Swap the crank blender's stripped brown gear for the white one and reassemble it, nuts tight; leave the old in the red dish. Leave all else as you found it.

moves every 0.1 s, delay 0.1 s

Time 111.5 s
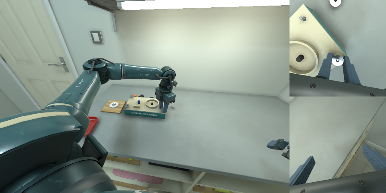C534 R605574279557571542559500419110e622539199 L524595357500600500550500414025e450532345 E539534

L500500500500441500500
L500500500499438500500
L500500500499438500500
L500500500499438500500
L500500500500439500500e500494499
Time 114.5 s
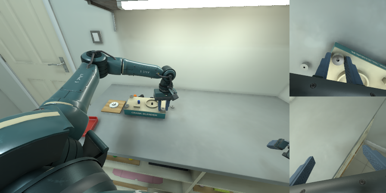C534 R605573279557571542559500419110e622539199 L524595357500600500400500494032e451526344 E539534

L500499501500562500500
L500500500501561500500
L500501500501562500500e500501500
L500500500500562500500
L500499500500562500500
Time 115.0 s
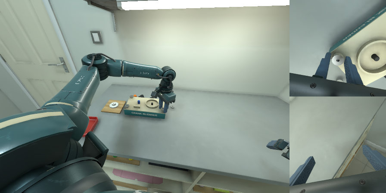C534 R605574279557571542559500419110e622539199 L524595357500600500462500592032e451527344 E539534

L500500500500561500500
L500501500501561500500
L500500500501561500500e499501500
L500500500500562500500
L500500500500562500500
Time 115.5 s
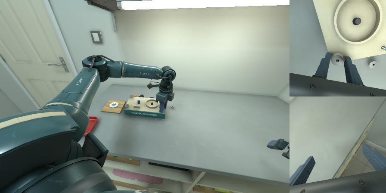C534 R605574279557571542559500419110e622539199 L524595357500600500567500575032e451529344 E539534

L500501500500562500500
L500500500501562500500e499501500
L500500500501561500500
L500499500500561500500
L499500500500562500500
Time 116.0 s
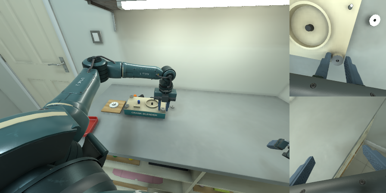C534 R605573279557571542559500419110e622539199 L524595357500600500596500472032e451531345 E539534

L500500500501557500500
L500501500500537500500e501499500
L500500500
L500499500500502500500
hold
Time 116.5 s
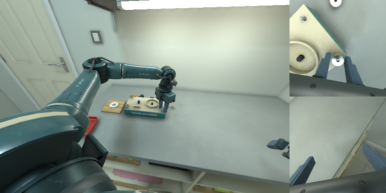C534 R605573279557571542559500419110e622539199 L524595357500600500549500413032e450532345 E539534

L500500500500500500468
hold
hold
hold
L500500500500496500500
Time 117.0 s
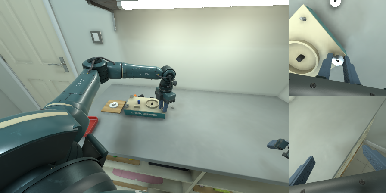C534 R605573279557571542559500419110e622539199 L524595357500600500549500413025e450531345 E539534

L500500500500476500500
L500500500500455500500
L500500500500444500500
L500500500500442500500
L500500500499441500500e501494499
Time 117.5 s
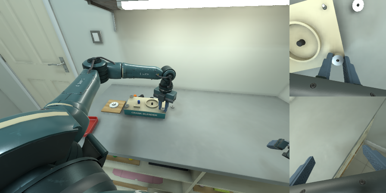C534 R605573279557571542559500419110e622539199 L524595357500600500587500450025e450531345 E539534

L500500500499441500500
L500500500499442500500
L501500500499442500500
L501500500500441500500
L501500500500441500500
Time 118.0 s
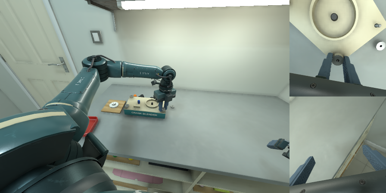C534 R605573279557571542559500419110e622539199 L524594357500600500586500552025e451530344 E539534

L501500500500441500500e500494499
L501500500500441500500
L501500500499442500500
L501500500499442499500
L501500500500441499500e500495499
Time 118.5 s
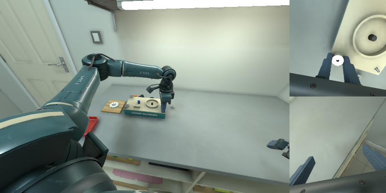C534 R605573279557571542559500419110e622539199 L524595357499600500496500600025e451528344 E539534

L501500500500441500500
L501500500499441500500
L501500500499442499500
L501500500500441499500e501494499
L501500500500442499500
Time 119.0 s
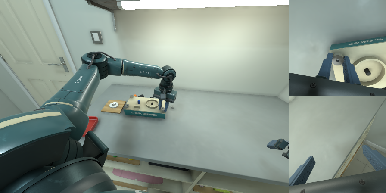C534 R605573279557571542559500419110e622539199 L524594357499600500410499544025e452526344 E539534

L501500500499442499500
L501500500499442499500
L501500500500442499500
L501500500500441500500e501493498
L500500500499441500500
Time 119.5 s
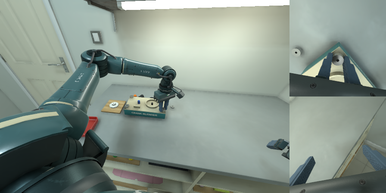C534 R605574279557571542559500419110e622539199 L524595357500600500418500443025e452524343 E539534

L500500500499445500500
L500498500500466500500
L500497500500487500500
L500497500
hold
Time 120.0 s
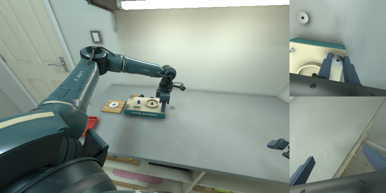C534 R605573279557571542559500419110e622539199 L524594357500600500478500402025e452521343 E539534

hold
hold
L500489499500518500500
L499478497501536500500
L496477490501546500500e491492497
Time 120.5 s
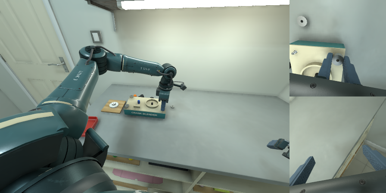C534 R605573279557571542559500419110e622539199 L524590357500600500462500408025e452521343 E539534

L492484483500550500500e487493497
L489493476500551500500
L488500473500551500500
L488507475500552501500
L490513480500551501500
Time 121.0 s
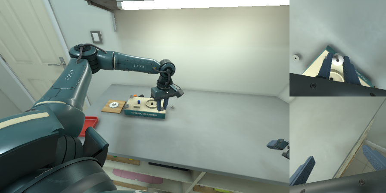C534 R605574279557571542559500419110e622539199 L519586346500600500403500474025e445520342 E539534

L494520486500551500500e495510502
L496526492500552500500e498510502
L498531497500551500500
L499534499500549500500
L500530500500543499500
